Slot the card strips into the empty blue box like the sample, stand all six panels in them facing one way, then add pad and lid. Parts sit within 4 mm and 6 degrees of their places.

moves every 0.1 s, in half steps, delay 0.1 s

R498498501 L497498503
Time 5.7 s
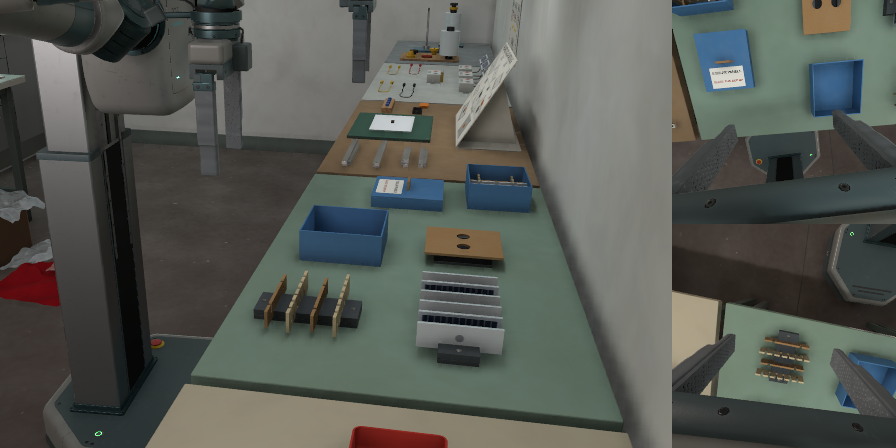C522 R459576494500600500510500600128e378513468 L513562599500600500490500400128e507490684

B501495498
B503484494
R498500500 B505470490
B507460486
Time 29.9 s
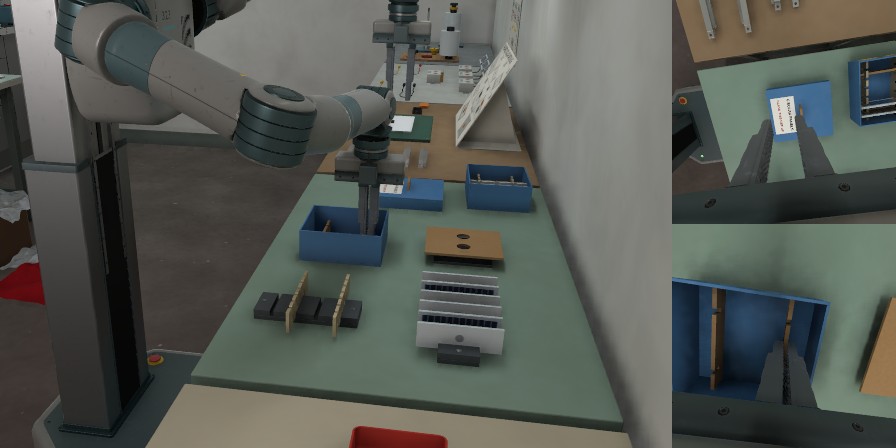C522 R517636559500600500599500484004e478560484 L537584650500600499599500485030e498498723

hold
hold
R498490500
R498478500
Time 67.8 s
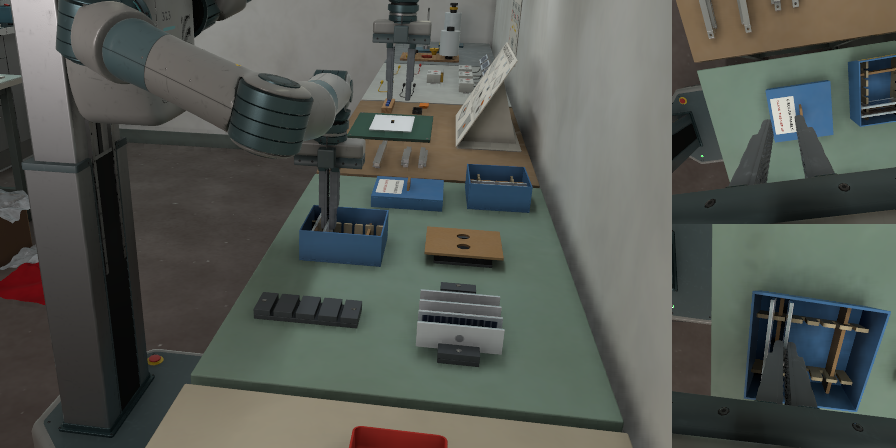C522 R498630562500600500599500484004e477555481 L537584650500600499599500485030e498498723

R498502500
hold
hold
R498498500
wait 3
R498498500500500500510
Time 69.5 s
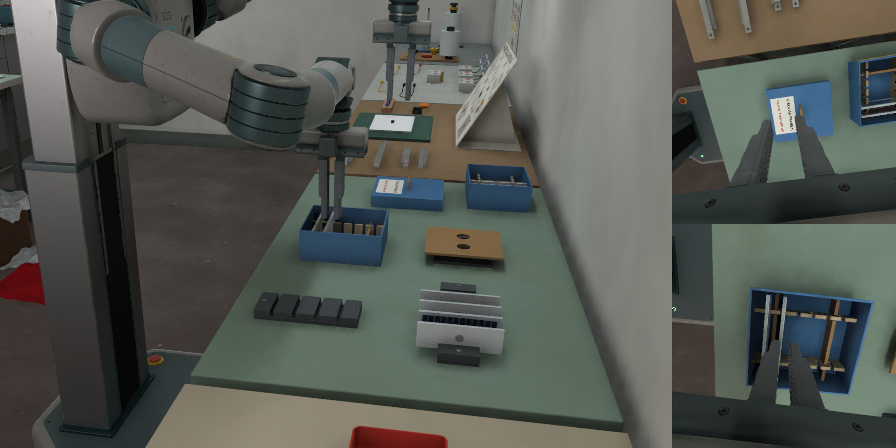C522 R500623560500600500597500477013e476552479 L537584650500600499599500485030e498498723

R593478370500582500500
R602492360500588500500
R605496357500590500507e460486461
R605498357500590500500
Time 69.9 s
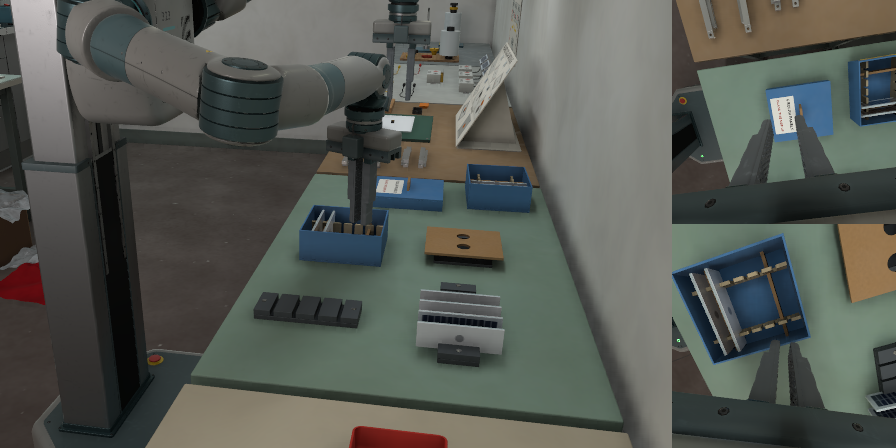C522 R515619540500600500579501439014e468548470 L537584650500600499599500485030e498498723

R605498357498592500500
R605498355499592498500
R607498355499592498500
R605498357499590498500
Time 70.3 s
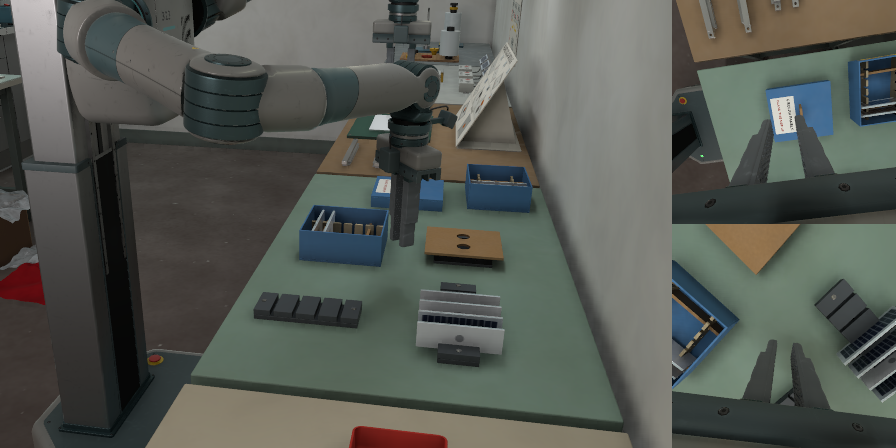C522 R532619518499600501540501408020e464547466 L537584650500600499599500485030e498498723

R599502363498586500500
R584510384498574500500
R564520413497558497500
R540532446497536497500
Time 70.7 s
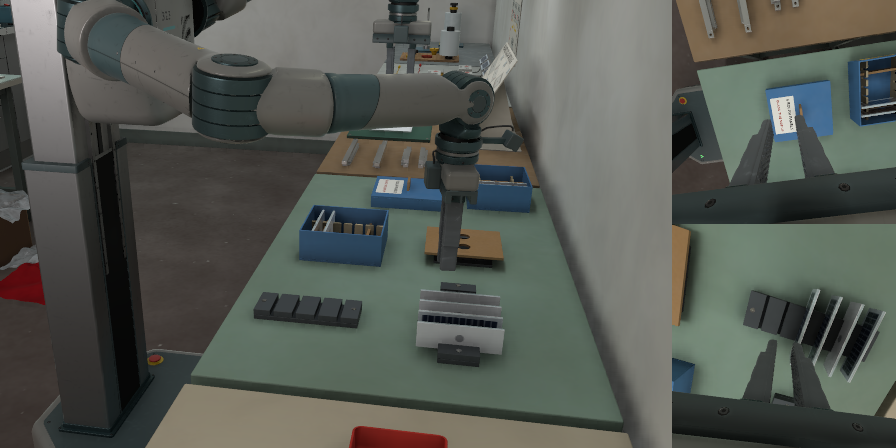C522 R547620497499600502496502400020e466547468 L537584649500600499599500485030e498498723

R521536474
R508528492
hold
hold
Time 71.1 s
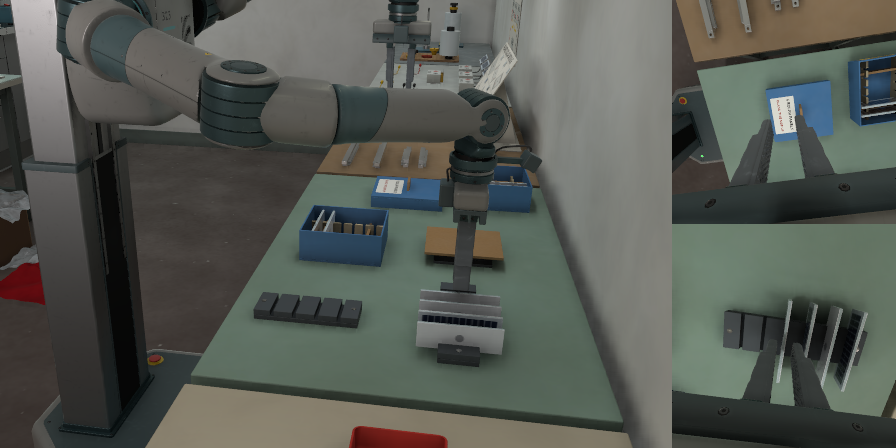C522 R551625492500600500484500401020e468549470 L537584650500600499599500485030e497498723

hold
hold
hold
R498510501
R496522501
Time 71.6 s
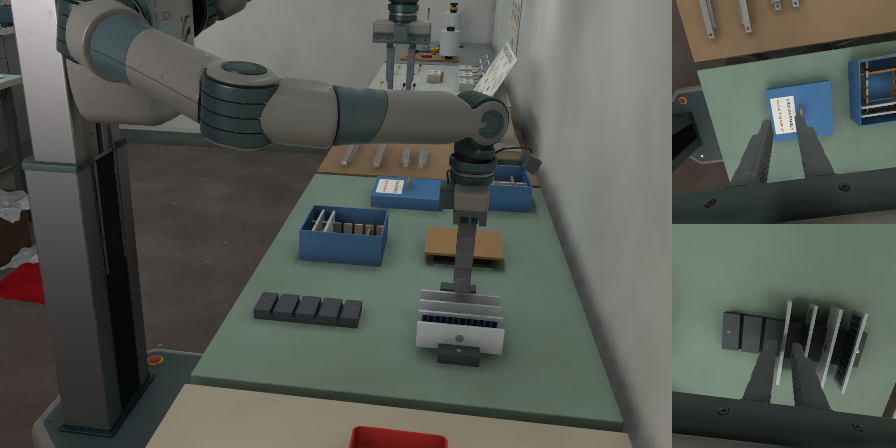C522 R551626492500600500484500401020e468549470 L537584650500600499599500485030e497498723

R496532501
R496534501
R498526501
R500516502500500500480
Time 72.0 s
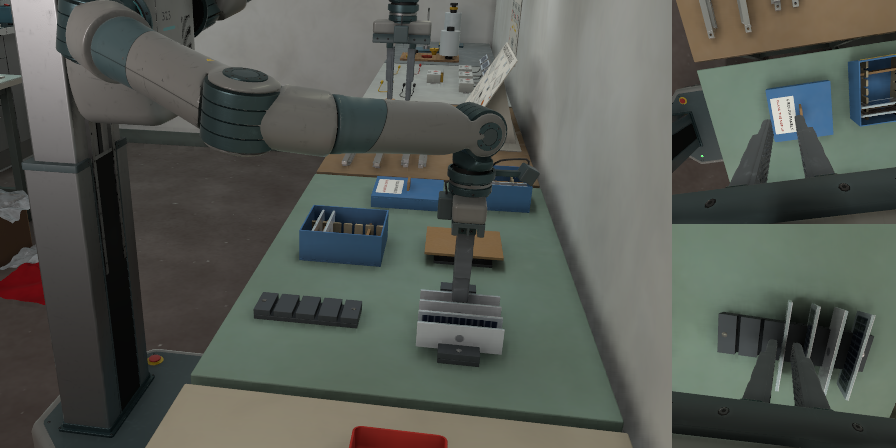C522 R551630492500600500484500401020e468551471 L537584650500600499599500485030e497498723

hold
hold
hold
hold
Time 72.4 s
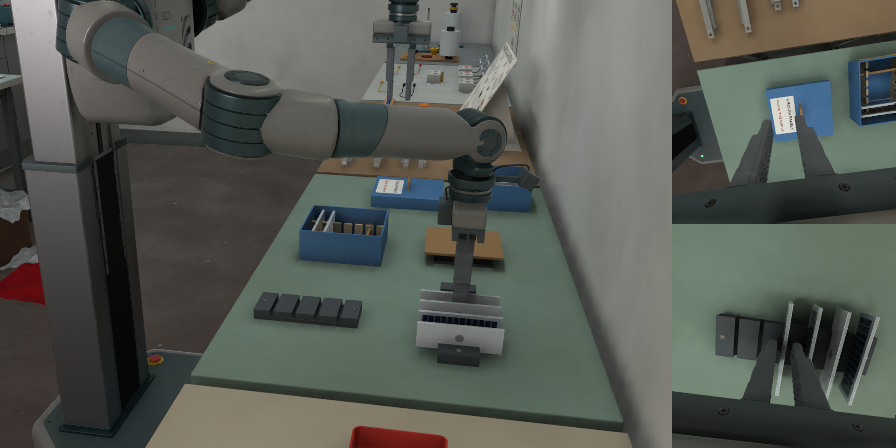C522 R551632492500600500484500401008e468553471 L537584650500600499599500485030e498498723

hold
R498496501
R498486501
R498472501
R498444501
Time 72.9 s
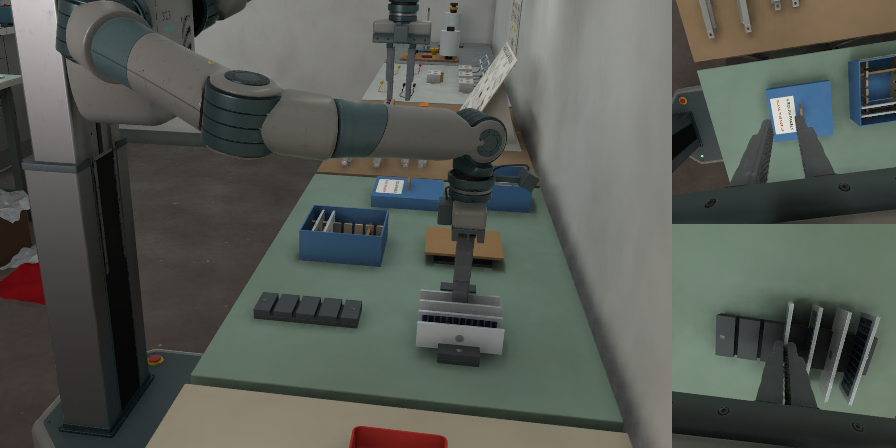C522 R551632492500600500484500401004e468552471 L537584650500600499599500485030e498498723

R495418505500498500500
R478396530500482500500
R457392559500462500500
R431418598500438500500
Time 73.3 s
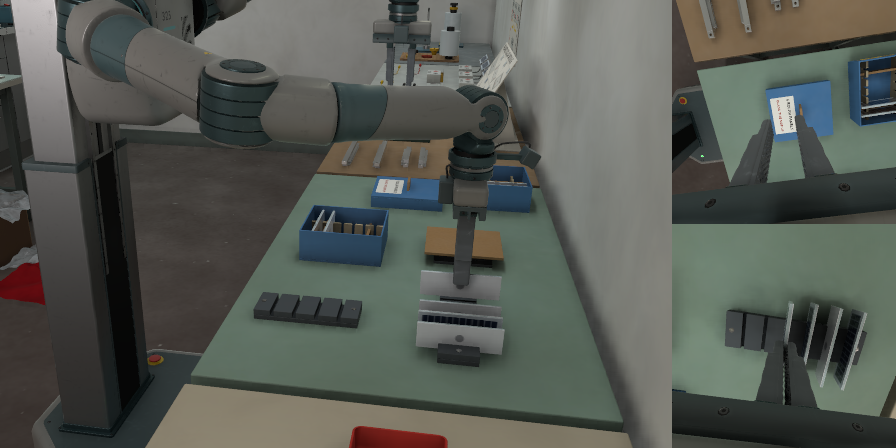C522 R549619494500600500489500401004e467546469 L537584649500600499599500485030e497498723

R410452626500418500500e489478487
R397480644500408502500e495490495
R391494651501402502500e503500503
R391498655501400502500e514502512
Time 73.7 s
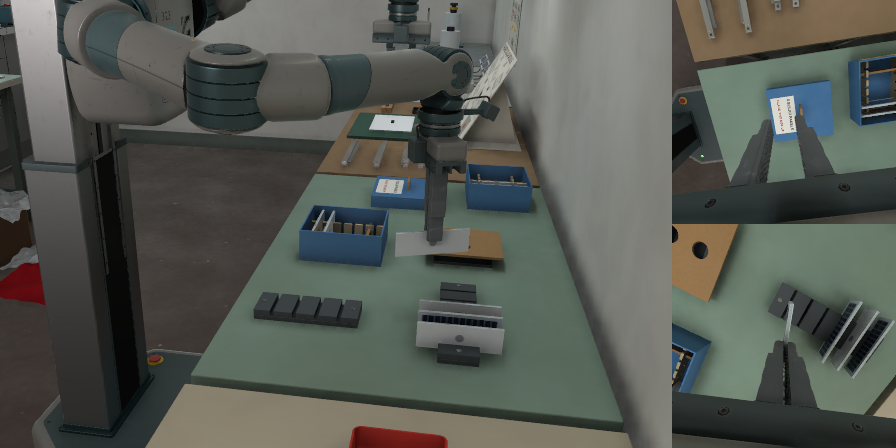C522 R537611513501600499531499405004e465543466 L537584650500600499599500485030e497498723

R390500657501400502500
R390500657501400502500
R390500657501400502500
R394500649501404502500
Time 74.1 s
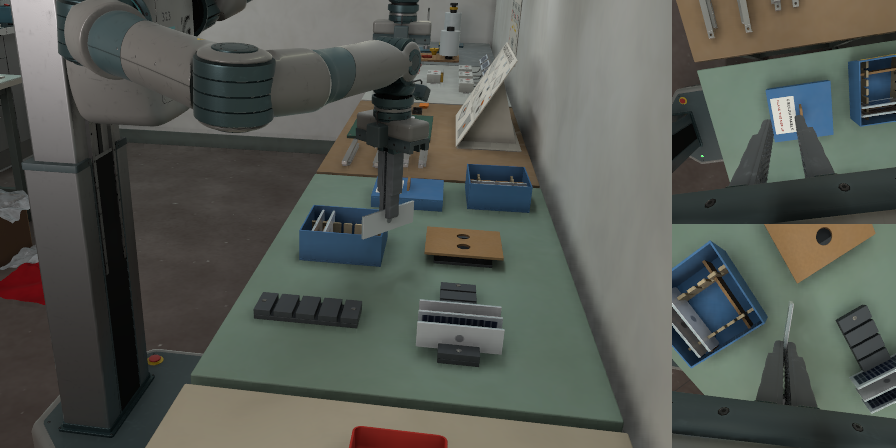C522 R522611534501600499570499429004e467543469 L537584650500600499599500485030e497498723

R401502638501410502500
R420512610501428502500
R442526579501448502500
R466542545
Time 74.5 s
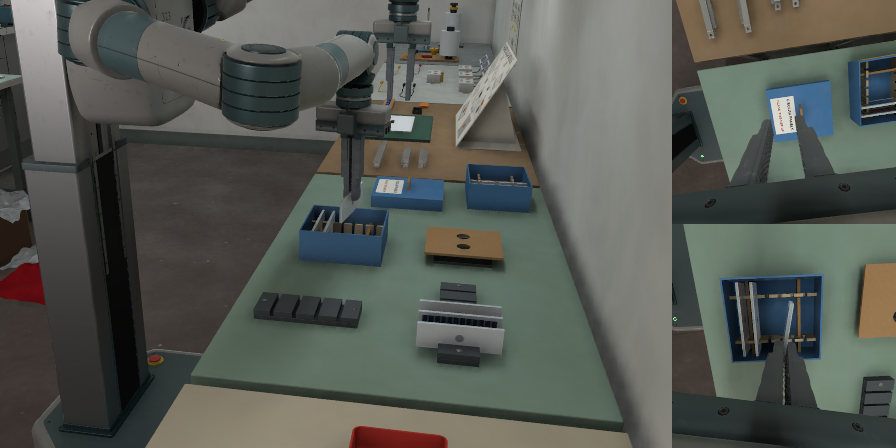C522 R506612557501600500597499474004e477546479 L537584650500600499599500485030e497498723

R482552522500486500500
R492552508500494500500
R496544501
R498528500
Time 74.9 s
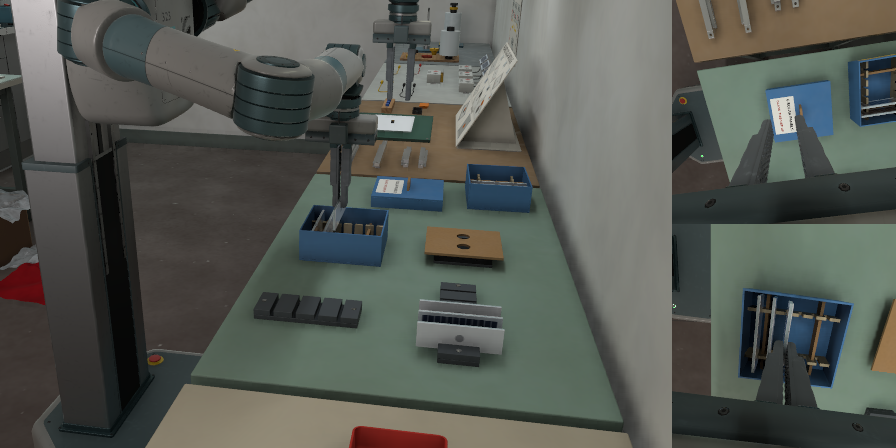C522 R503619561500600500599500483004e478550481 L537584650500600499599500485030e497498723

R498514500
hold
hold
hold
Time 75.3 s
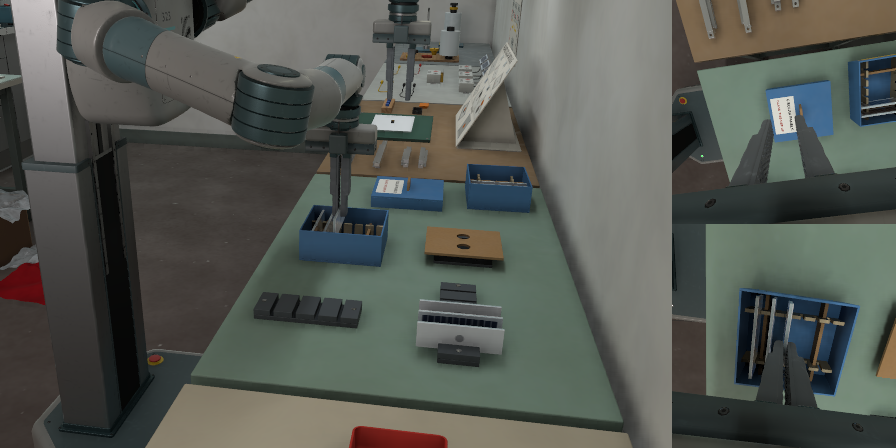C522 R503623561500600500599500484004e478552481 L537584650500600499599500485030e497498723

hold
R498502501
R498508501
R498512501
R498512500
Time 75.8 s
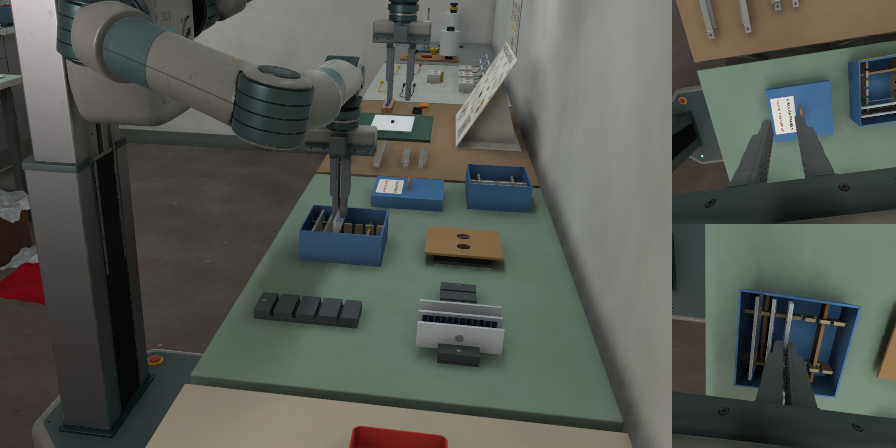C522 R503624562500600500599500483004e478552481 L537584650500600499599500485030e497498723

R498512500e500502500
R498512500
R498514500
R498514500
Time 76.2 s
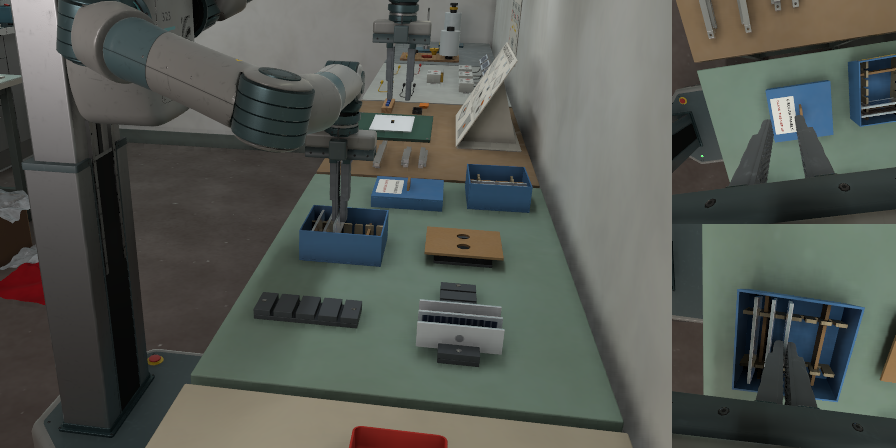C522 R503626562500600500599500484004e478553481 L537584650500600499599500485030e497498723

R498514500
R498514500
R498512500
R498512500
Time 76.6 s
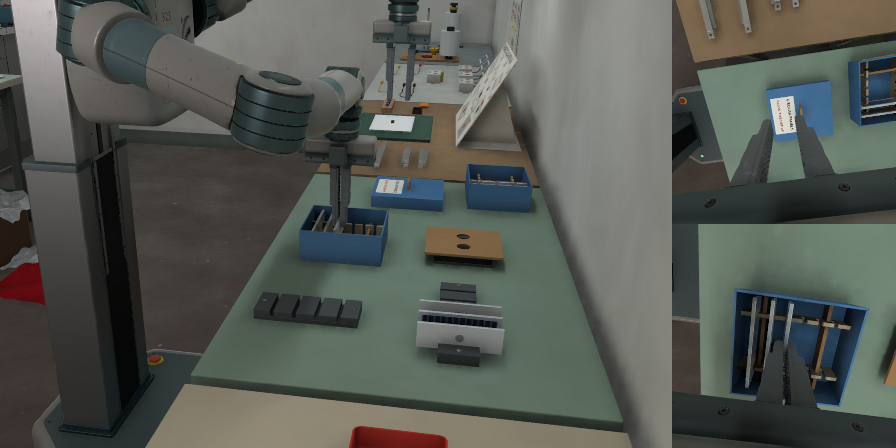C522 R503629562500600500599500483004e477554481 L537584650500600499599500485030e497498723

R498510500
R498510500
hold
hold
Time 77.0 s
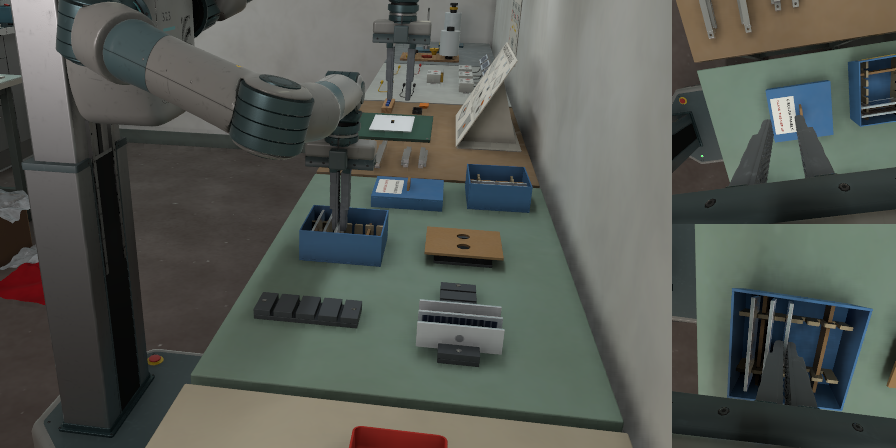C522 R503630562500600500599500483004e477556481 L537584650500600499599500485030e497498723

hold
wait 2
R498500501500500500510
R498500501500500500509
hold
